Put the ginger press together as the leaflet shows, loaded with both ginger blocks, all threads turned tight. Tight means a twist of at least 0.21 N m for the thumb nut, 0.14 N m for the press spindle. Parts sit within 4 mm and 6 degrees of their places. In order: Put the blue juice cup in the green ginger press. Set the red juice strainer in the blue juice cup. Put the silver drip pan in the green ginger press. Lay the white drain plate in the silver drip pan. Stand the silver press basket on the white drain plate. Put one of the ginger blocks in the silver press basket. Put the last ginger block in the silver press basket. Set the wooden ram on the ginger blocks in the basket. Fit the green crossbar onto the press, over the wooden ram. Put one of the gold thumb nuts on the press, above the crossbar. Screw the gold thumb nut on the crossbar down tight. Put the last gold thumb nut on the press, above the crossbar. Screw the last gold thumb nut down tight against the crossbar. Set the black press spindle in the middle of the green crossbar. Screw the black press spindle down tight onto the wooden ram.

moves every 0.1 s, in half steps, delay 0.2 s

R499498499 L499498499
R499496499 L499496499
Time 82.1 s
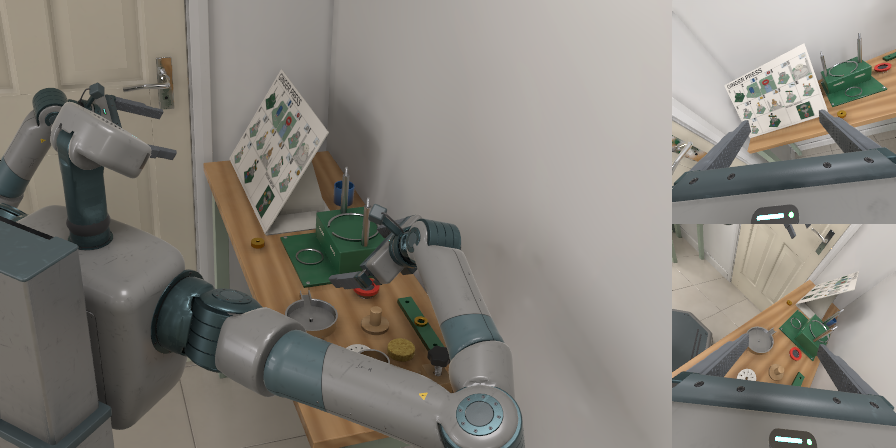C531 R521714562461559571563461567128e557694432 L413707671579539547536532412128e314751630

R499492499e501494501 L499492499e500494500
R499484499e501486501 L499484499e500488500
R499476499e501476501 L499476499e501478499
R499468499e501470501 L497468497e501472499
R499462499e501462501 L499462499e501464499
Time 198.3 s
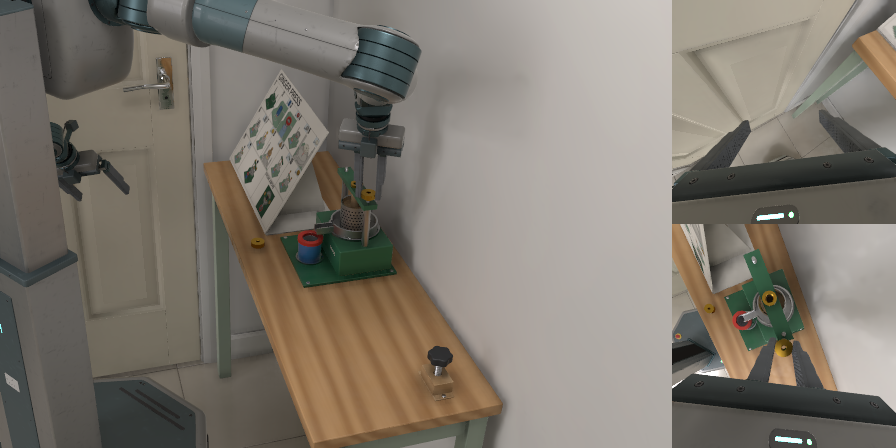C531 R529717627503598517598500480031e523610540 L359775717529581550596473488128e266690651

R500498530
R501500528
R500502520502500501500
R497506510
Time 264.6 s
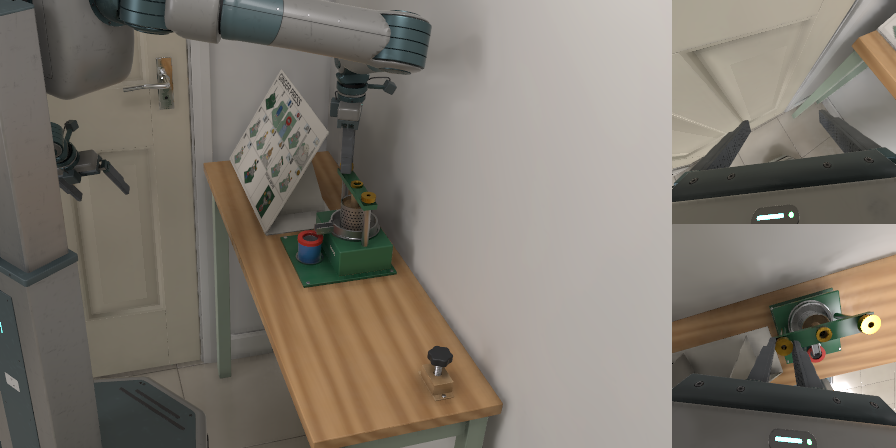C531 R517722667500600500469500405031e533620591 L358775717529581550596473488128e266690651

R494498498500642500500
R494498498500642500500
R494498498500642500500e498512496
R494498498500642500500
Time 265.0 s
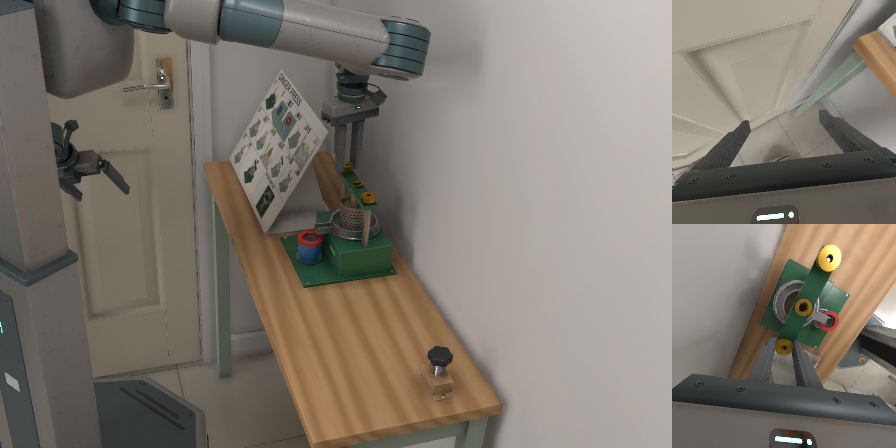C531 R517722667500600500408500461031e533622590 L358775717529581550596473488128e266689651

R494498498500642500500
R493498500500642500500
R494498501500642500500e498514496
R494498501500642500500
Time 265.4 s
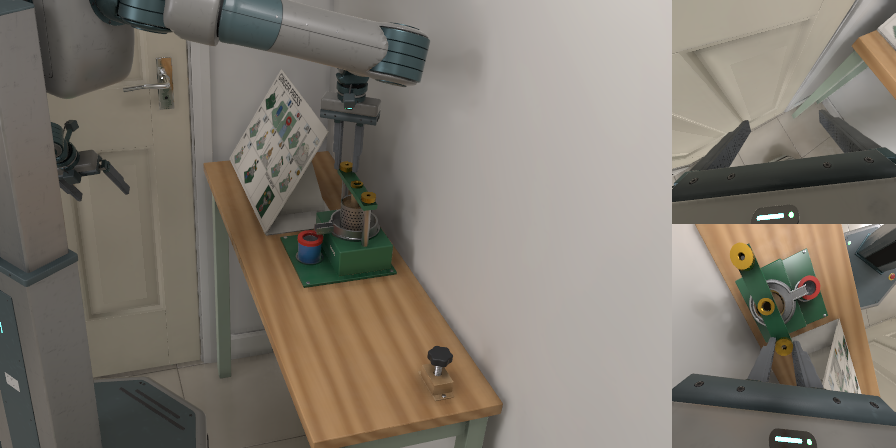C531 R517722667500600500415500553031e532625588 L358775717529581550596473488128e266689651

R494498501500642500500
R494498501500642500500e497514498
R494498501500642500500
R497498500500644500500
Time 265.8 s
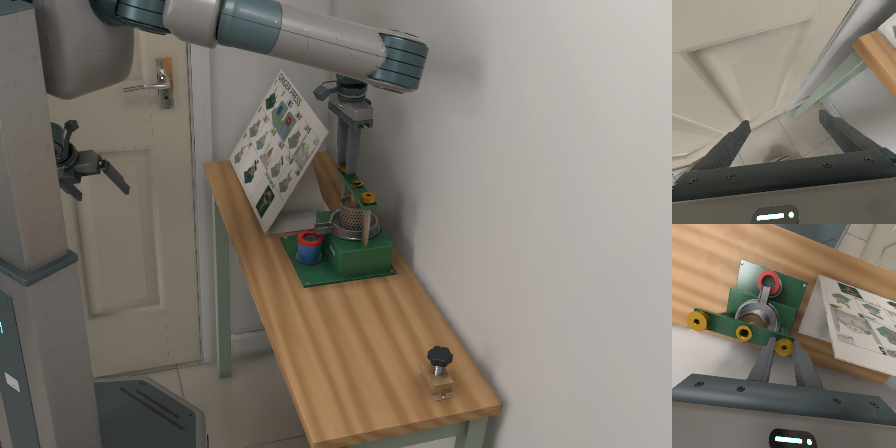C531 R517722667500600500473500596032e532627588 L358775717529581550596473488128e266689651

R497498500500644500500e496516495
R498498499500638500500
R498498499500602500500
R498498499500560500490
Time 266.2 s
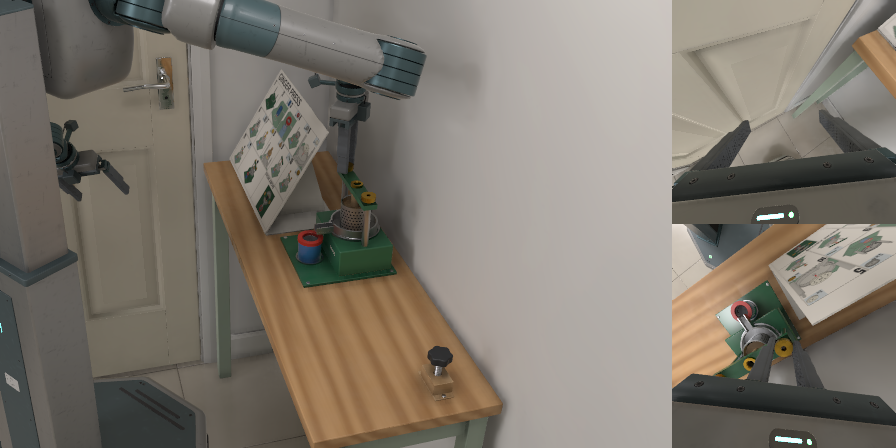C531 R517722667500600500555500584031e531630587 L358775717529581550596473488128e266689651

R498498496500526500490
hold
hold
R497500498
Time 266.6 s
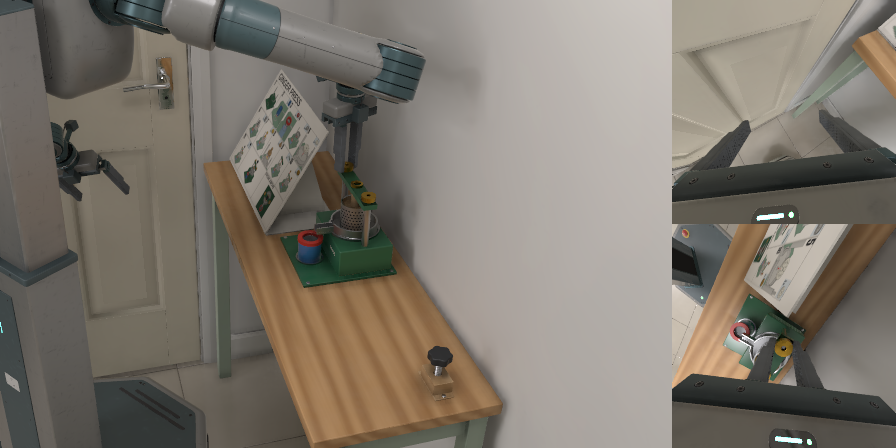C531 R517722667500600500574500567031e531631586 L358775717529581550596473488128e266689651

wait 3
R497500498500510500500
R497500498500518500500
R498498496500518500500
hold
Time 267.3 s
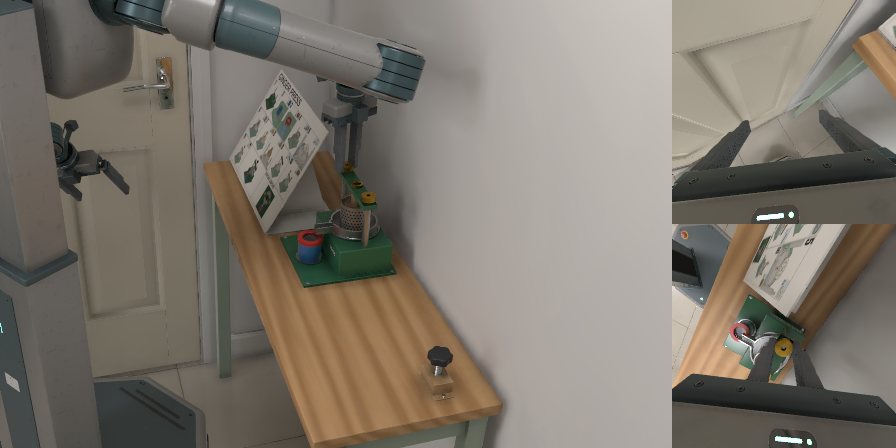C531 R517722667500600500576500565031e531631586 L358775717529581550596473488128e266689651

hold
R497498498498502499500
hold
hold
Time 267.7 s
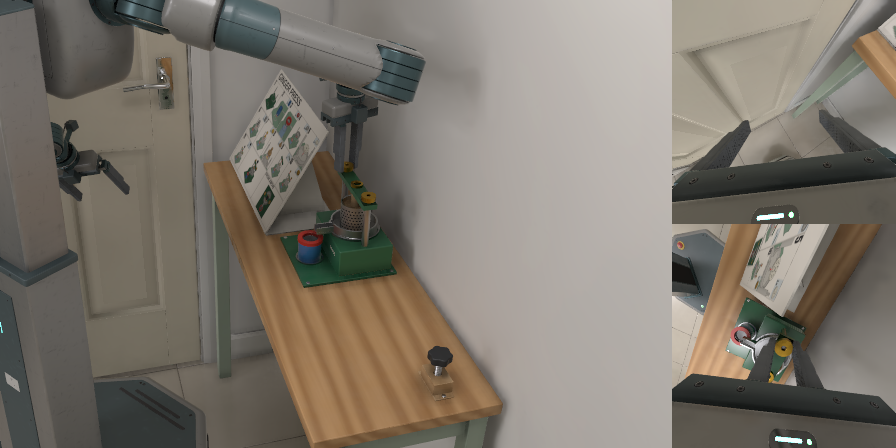C531 R517722667500600501580500560031e531631586 L358775717529581550596473488128e266689651

R497498498500500500539
R497496498
R498494499
R498490499
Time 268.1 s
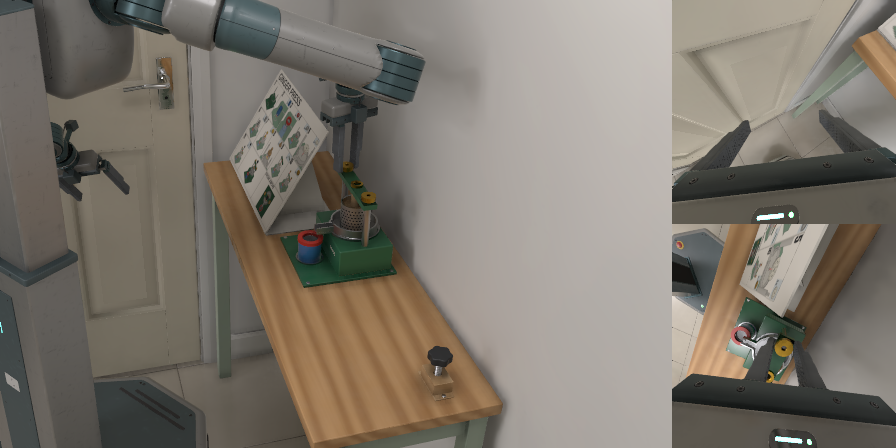C531 R517722667500600500580500559066e531631586 L358775717529581550596473488128e266689651

R500474497
R502458487e506474489
R515452456
R525462419
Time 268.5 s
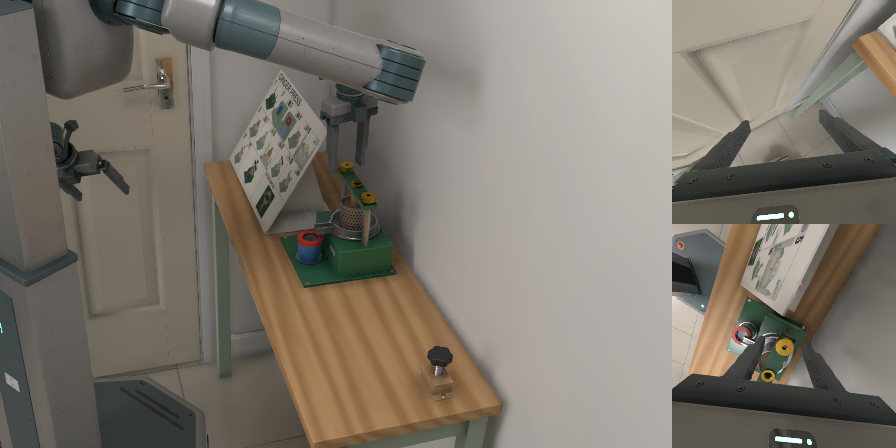C531 R517719667500600500580500559070e531629585 L358775717529581550596473488128e266689651

R536478390
R539492377
R541502374
R543506375
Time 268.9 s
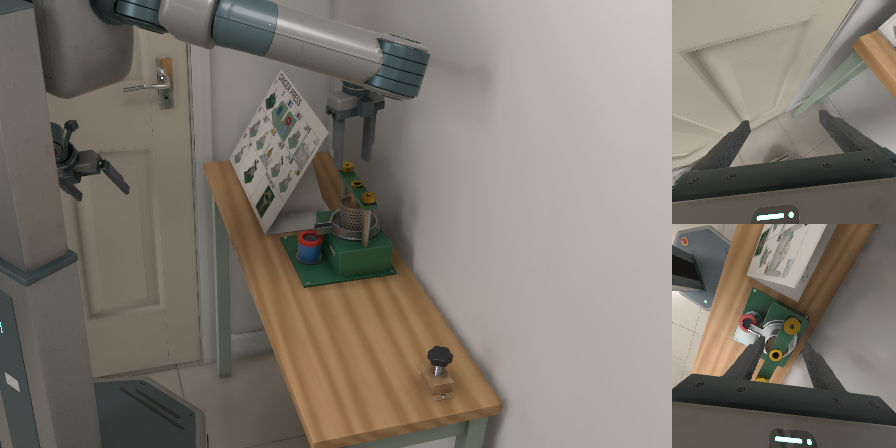C531 R523714650500600500580500559070e531623569 L358775717529581550596473488128e266689651

R543510375
R541512376500498500500
R540516375500496500500
R540516375500494500500
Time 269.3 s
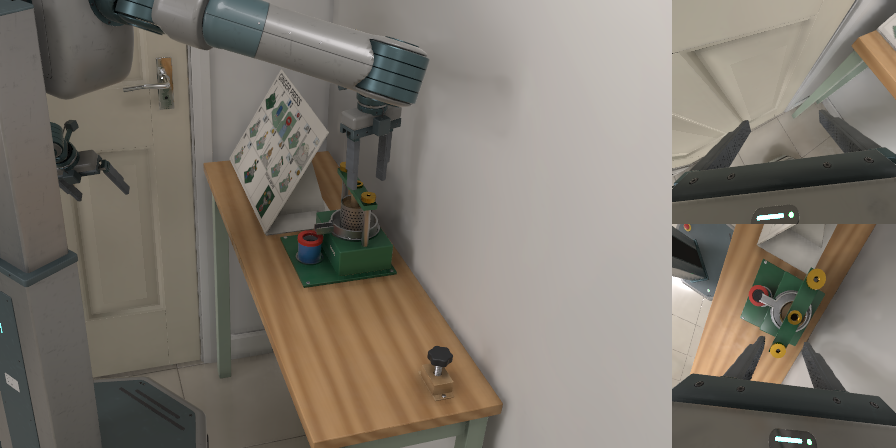C531 R529715631500600500580500560070e526617549 L358775717529581550596473488128e266689651

R540518375498494499500
R541518376498492499500
R540518378498492499500
R541520376500492500500
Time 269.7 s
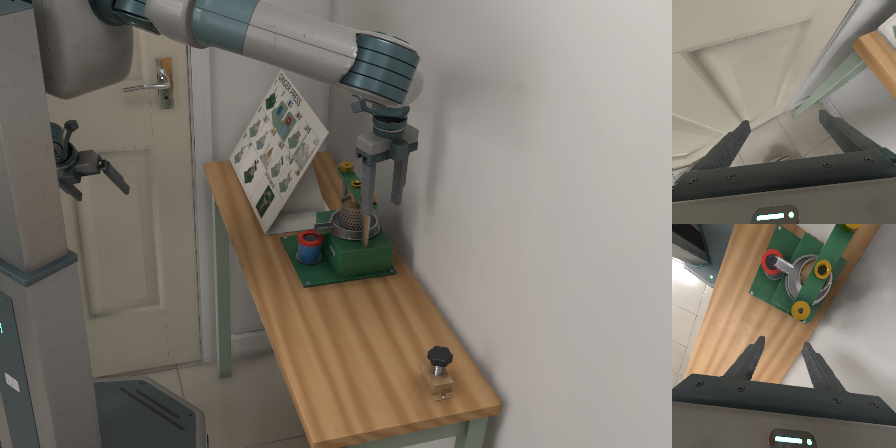C531 R538719607500600500578500563070e520610535 L358775717529581550596473488128e266689651

R540522375500492500500
R541524376500492500500
R540524378498490499500e474476461
R540526378498490499500e478484466
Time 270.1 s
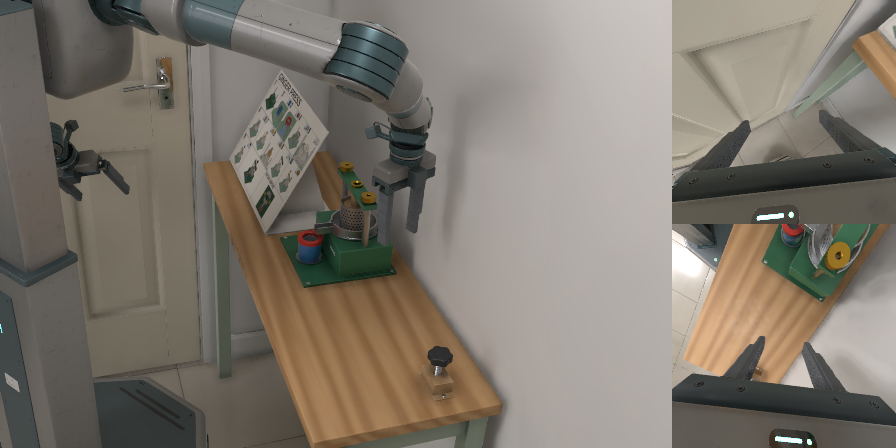C531 R544723588500600500575500566070e514604526 L358775717529581550596473488128e266689651

R540528378498492499500
R540530378500492500500
R539534380500492500500
R540536382500492500500
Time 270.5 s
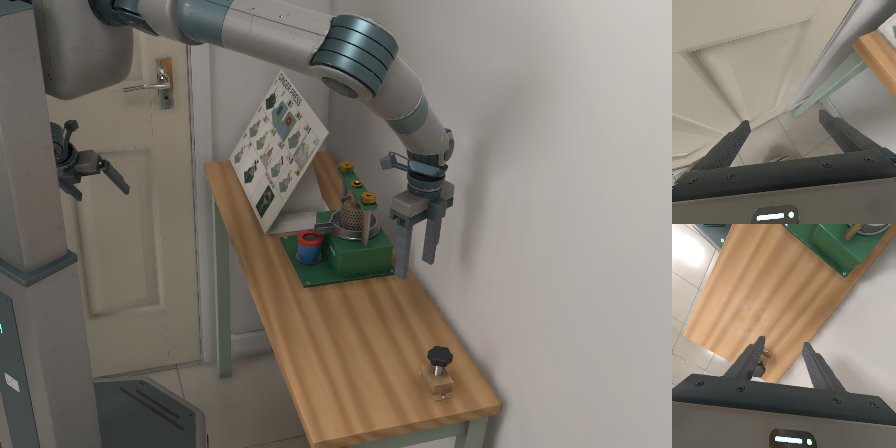C531 R552728567500600500571500570070e511601521 L358775717529581550596473488128e266689651

R538542389498492499500
R535546399500492497500
R525554426
R514556453
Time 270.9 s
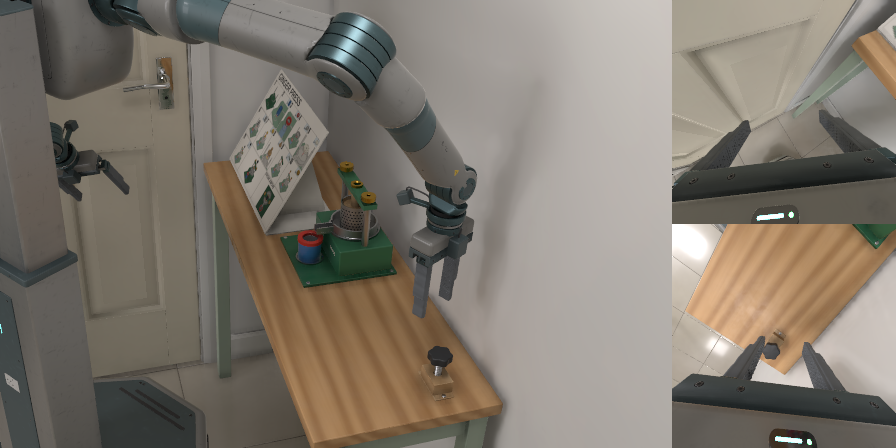C531 R560736545499600500567500574070e511603522 L358775717529581551596473488128e266690651

R505542479498498499500
R502524491
hold
hold
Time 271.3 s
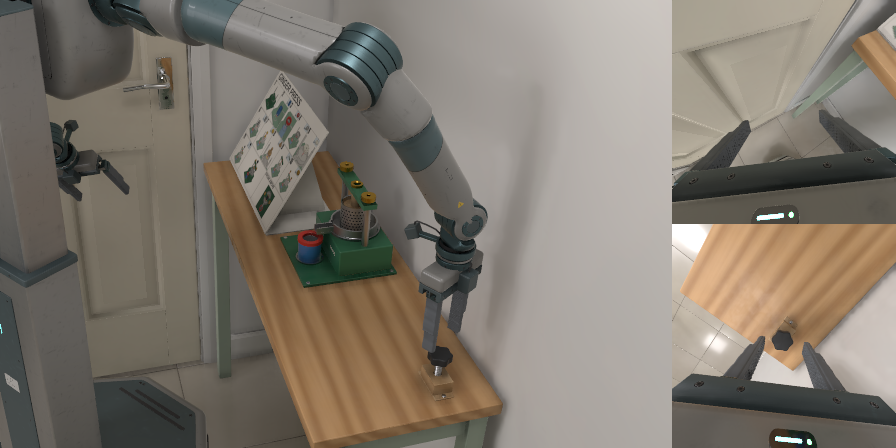C531 R562744539500600500566500575070e514607526 L358775717529581550596473488128e266689651

hold
R497518498
R500540497500502500500
R498554499
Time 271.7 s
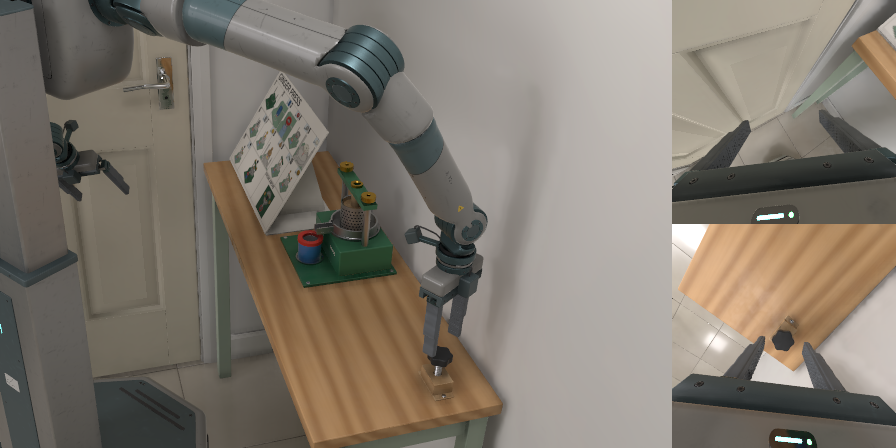C531 R562744539500600500566500575070e514608526 L358775717529581550596473488128e266689651

R500550500
R497530500
hold
R497500500
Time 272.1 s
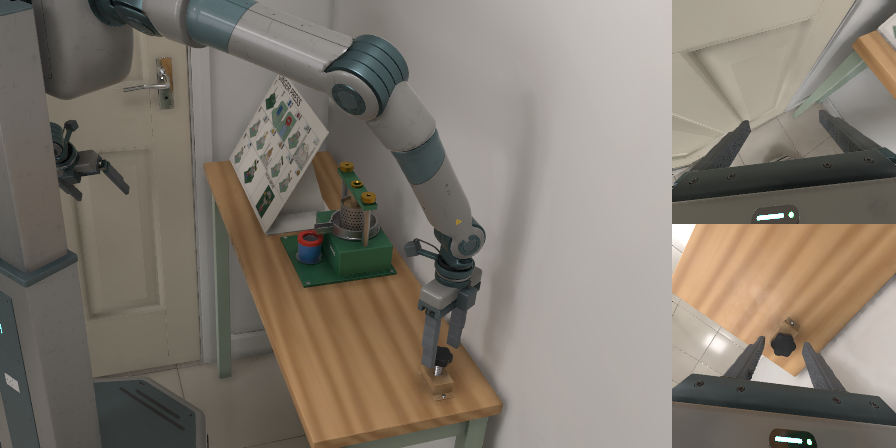C531 R562753538500600500567500574070e517614531 L359775717529581550596473488128e266690651

hold
hold
hold
hold
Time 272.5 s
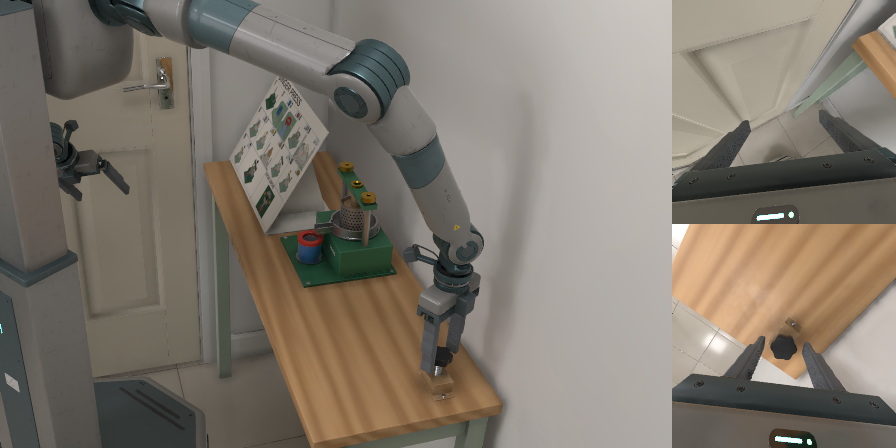C531 R562754538500600500567500574070e517615531 L358775717529581550596473488128e266689651

hold
R498496503
hold
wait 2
R498498499500500500471
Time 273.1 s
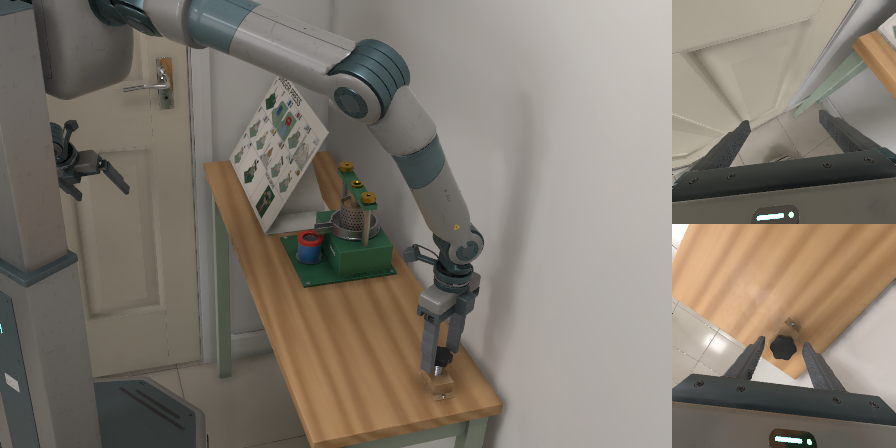C531 R562754539500600500567500574070e517615532 L358775717529581550596473488128e266690651

hold
hold
hold
R497494500
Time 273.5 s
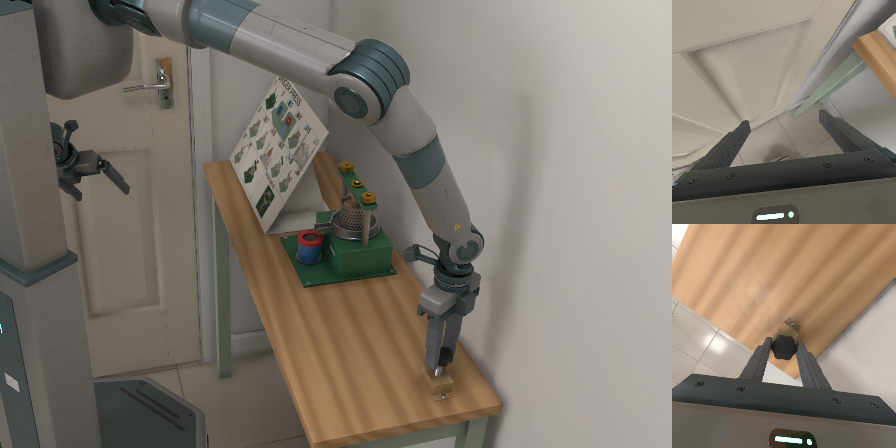C531 R562754538500600500567500574045e517615532 L358775717529581550596473488128e266689651

R497474500500500500495
R498448503500496500500
R497414508500478500500
R490392517500454500500
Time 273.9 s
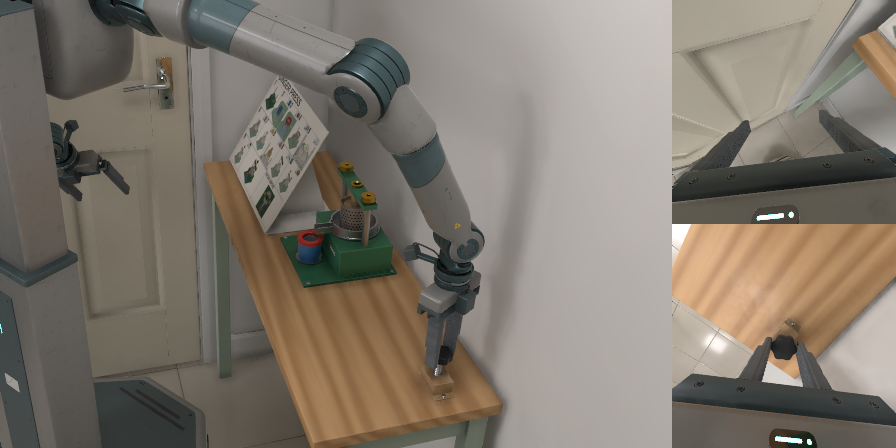C531 R562751539500600500566500575045e516612530 L359775717529581550596473488128e266690651

R481386539500422500500
R474394558500398500500e461452449
R469412576500384500500
R467426585500380500500
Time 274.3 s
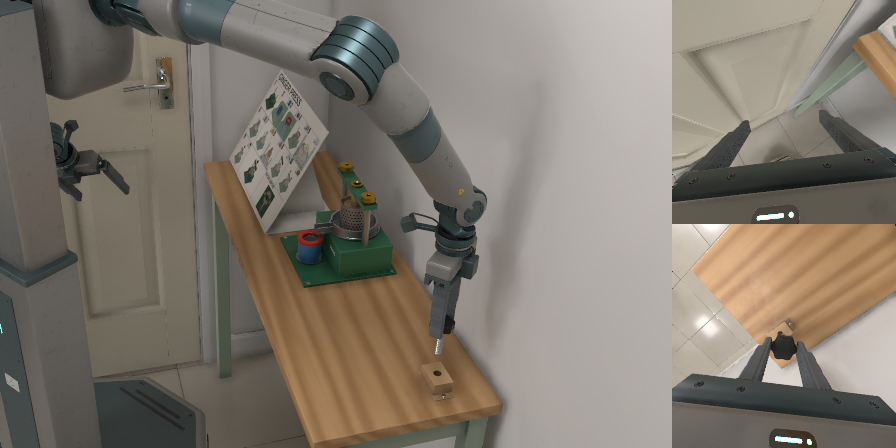C531 R560733544500600500533500595045e510601520 L358775717529581551596473488128e266689651

R465440588502380501500
R465446588500380503500
R465452588499380502500
R466454587500380500500
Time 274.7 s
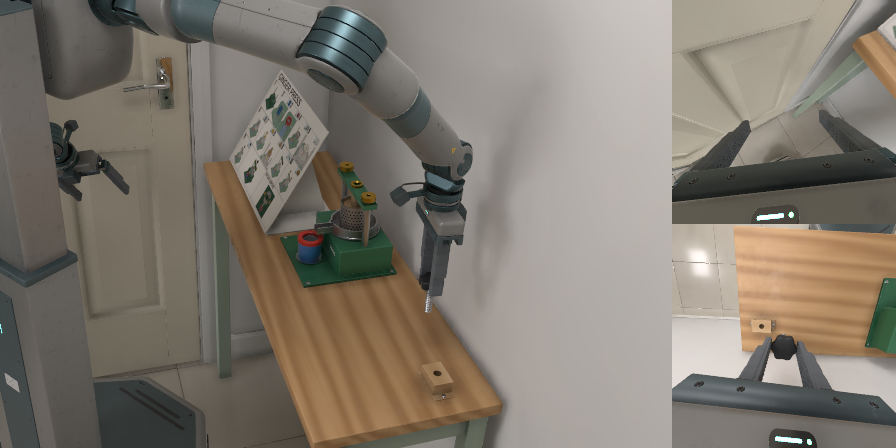C531 R554721559500600500461500592045e507597517 L358775717529581551596473488128e266689651

R464458585500380500500
R464460585502380501500
R464464585500380500500e512516511
R464466585500380500500
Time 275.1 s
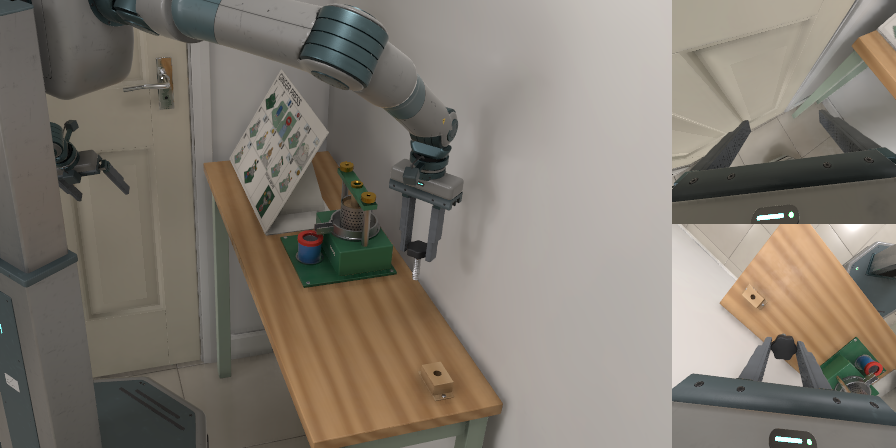C531 R548713576500600500406500535045e508597518 L358775717529581551596473488128e266689651

R466466587500380500500
R466468587500380500500
R464470585500380500500
R464470585500380500500
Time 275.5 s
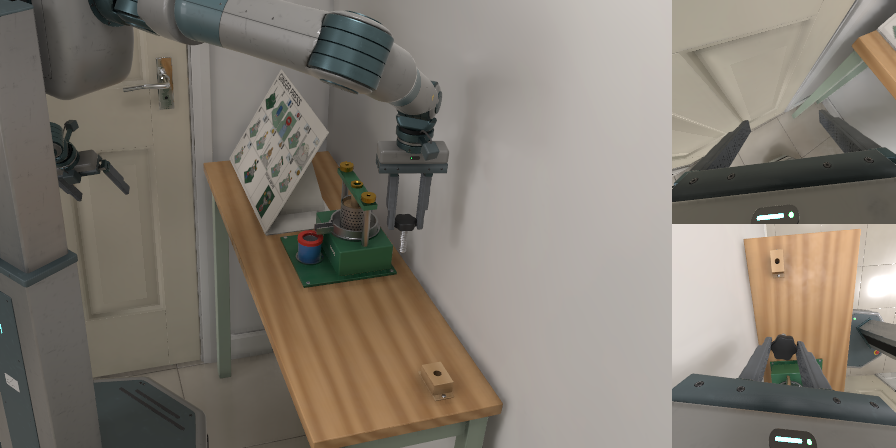C531 R542708591500600500407500464045e511601522 L358775717529581551596473488128e266690651

R463470587500378500500
R465472588500378500500
R463474590500380500500
R462474591500380503500
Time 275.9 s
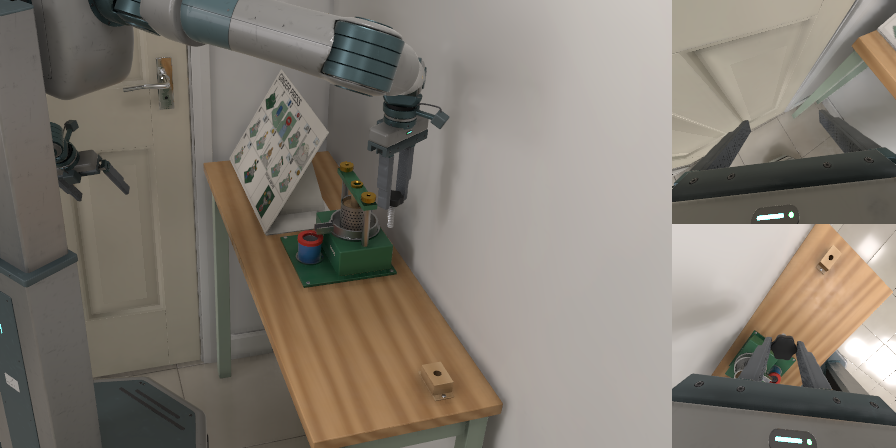C531 R537704604501600500447500415045e516605528 L358775717529581550596473488128e266690651

R461474593502380501500
R462476596500378500500
R459478599500380500500e538530580
R457482605500380500500e539526588
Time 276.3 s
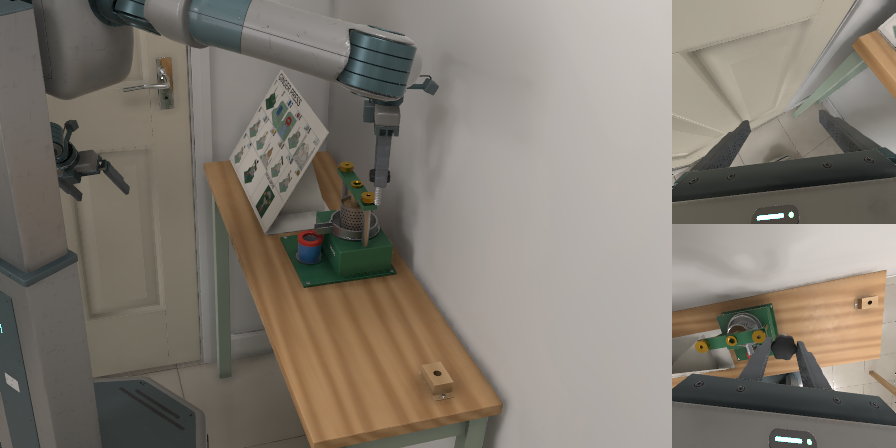C531 R531700620500600500517500401045e522610539 L358775717529581550596473488128e266690651

R456488607500382500500
R457498602502388501500
R465516581502412501500
R476532552502438501500
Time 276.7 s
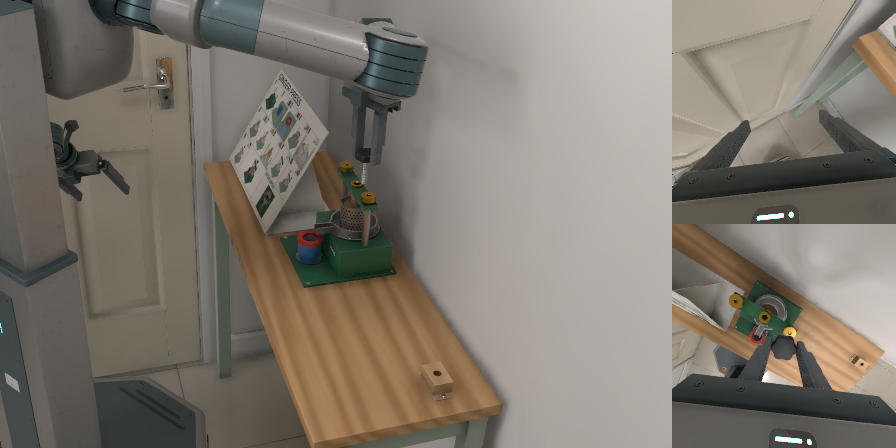C531 R524698638500600499578500437045e528616555 L359775717529581550596473488128e266690651

R487532525501466498500
R493520510501484498500
hold
R497500500500498500500
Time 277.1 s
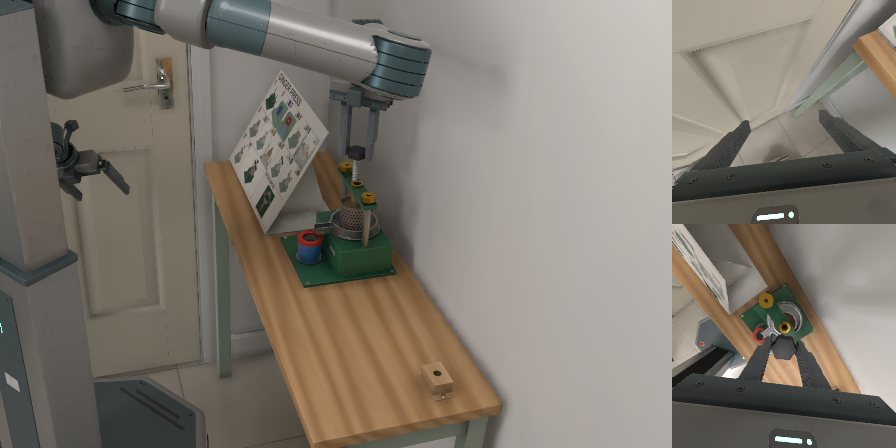C531 R522703645500600500592500461045e530619563 L358775717529581550596473488128e266690651

hold
hold
hold
R497496498
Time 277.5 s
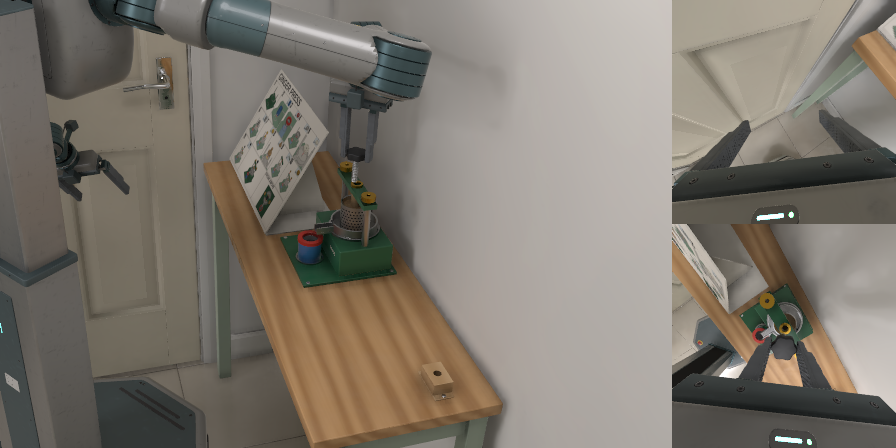C531 R522704646500600500593500462045e530620563 L358775717529581550596473488128e266690651

hold
hold
hold
hold
hold
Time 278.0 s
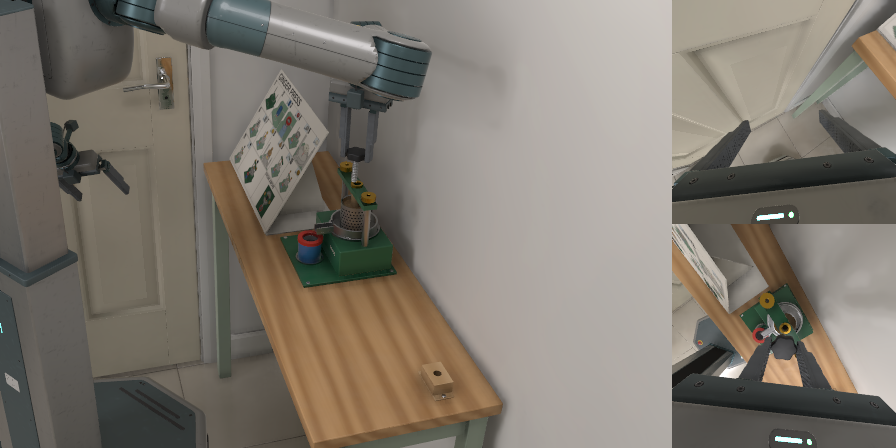C531 R521704645500600500593500462045e530619563 L358775717529581550596473488128e266690651

hold
R497498498
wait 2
R502498511
R506500522
R508506523
R504510515
R501512506
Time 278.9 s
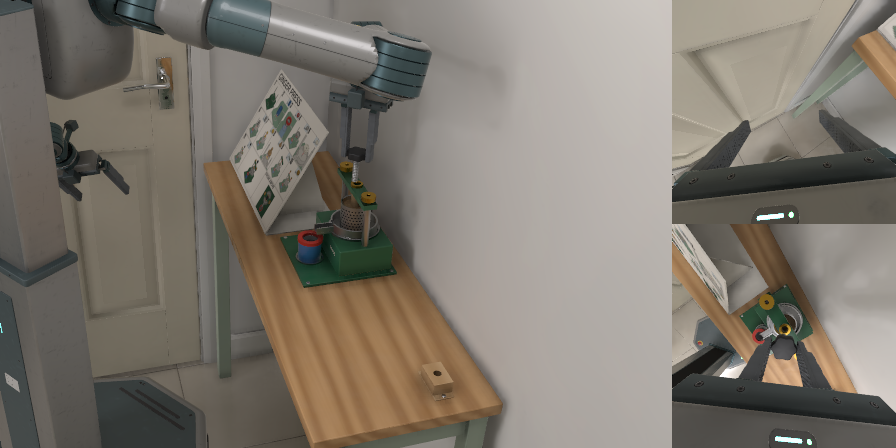C531 R522704647500600500593500462045e531620565 L358775717529581550596473488128e266690651

R497512500
R498510499
R498510499
hold
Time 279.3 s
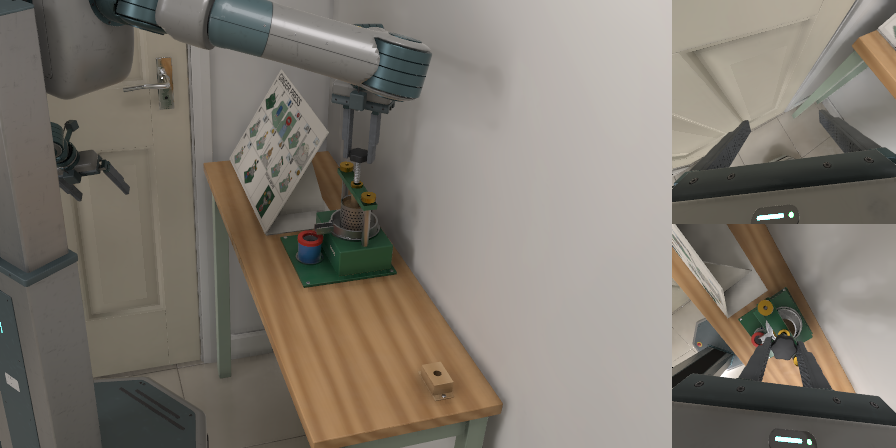C531 R523707649500600500593500462045e531622566 L358775717529581550596473488128e266690651

hold
hold
R497502498500548500500
R497504498500594500500
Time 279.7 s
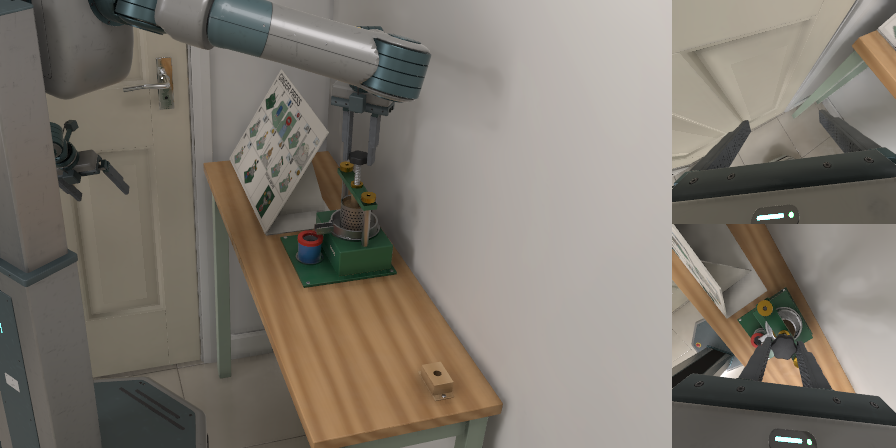C531 R523707649500600500593500462045e531622566 L358775717529581550596473488128e266689651

R497504498500632500500
R498504496500640500500e498506499
R498504496500642500500
R498504496500642500500
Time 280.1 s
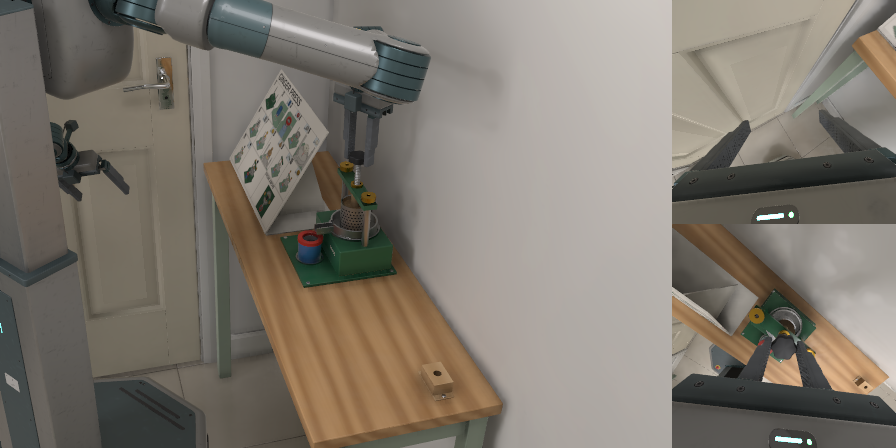C531 R523707649500600500560500420045e530623566 L358775717529581550596473488128e266689651

R498504496500644500500
R498504496500644500500
R496504495500644500500e498506499
R496504495500644500500
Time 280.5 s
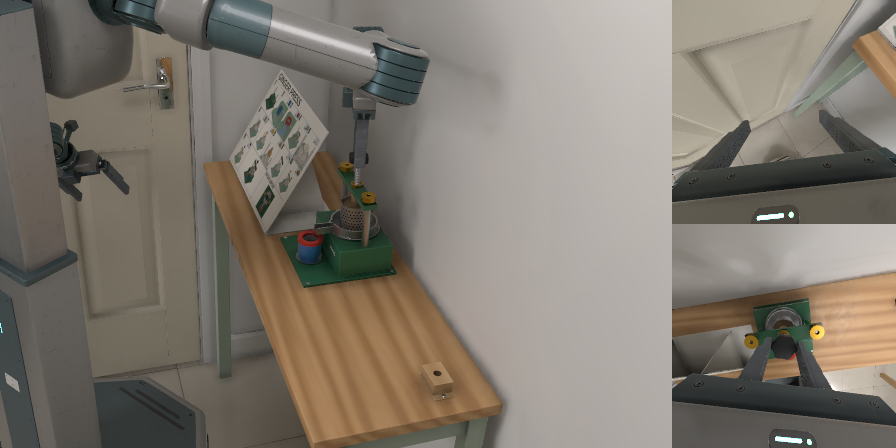C531 R523707649500600500480500402045e530624566 L358775717529581550596473488128e266689651

R496504495500644500500
R495504496500644500500
R495504496500644500500
R495504496500642500500
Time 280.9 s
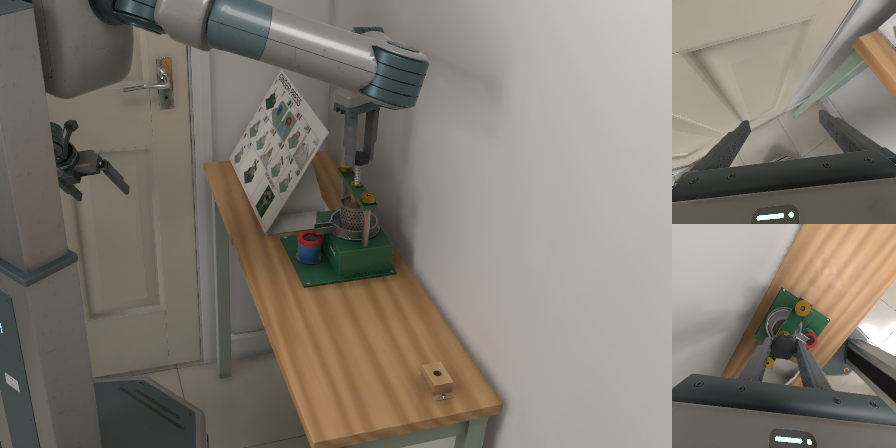C531 R523708649500600500413500451045e530625565 L358775717529581550596473488128e266689651

R495504496500642500500e498508499
R495504496500642500500
R495504496500644500500
R495504496499644502500
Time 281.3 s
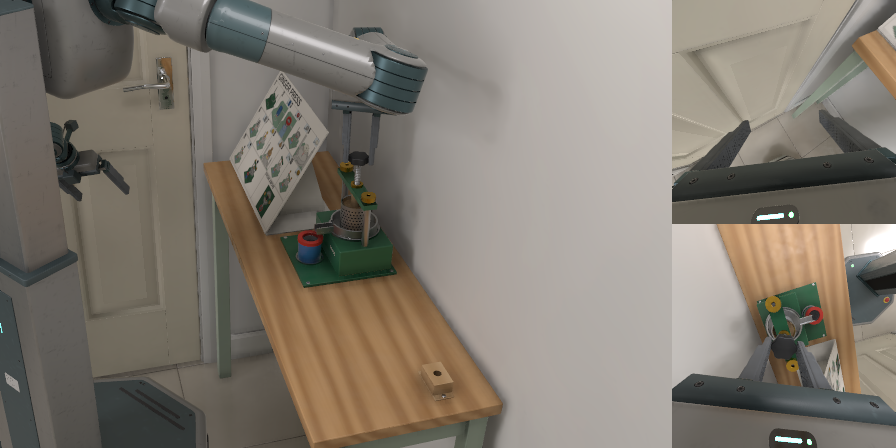C531 R523708649500600500406500533045e529627565 L358775717529581550596473488128e266689651

R494504498500644503500e498506499
R494504498502644501500
R494504498502644501500
R496504499500644500500
